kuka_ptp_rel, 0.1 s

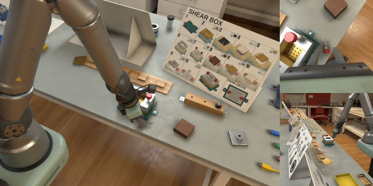R joints 32 20 -7 142 -142 4 -25, 336 -265 49, 23 -30 -93, -78 -62 0, 44. Torso joints 530. Base. Camera -204 -481 802, 63 27 -73, 43 -90 5

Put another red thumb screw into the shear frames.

PTP_REL {A1 3.49, A2 1.62, A3 3.74, A4 -0.04, A5 -0.98, A6 2.02, A7 0.61}
GRIP(40.5)
